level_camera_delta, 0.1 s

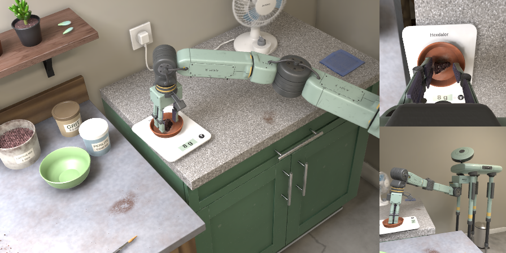R -157 1040 1216, -9 99 11, 80 0 60, 46. Camera 1089, -6 66 75, 100 8 0

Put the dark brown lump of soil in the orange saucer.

R503475499
